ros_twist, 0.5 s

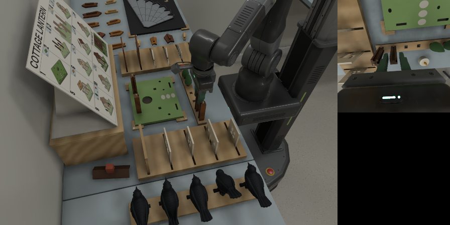R 349 130 83, 0 0 -100, 1 -100 0, 30. Base. Camera 569 724 763, -11 -62 -77, -98 20 -2

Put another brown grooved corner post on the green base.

twist: {linear: {x: 0.002, y: 0.000, z: 0.009}, angular: {x: 0.00, y: 0.00, z: 0.00}}
gripper: {position: 0.000}
cmd_vel: {linear: {x: 0.000, y: 0.000}, angular: {z: 0.000}}
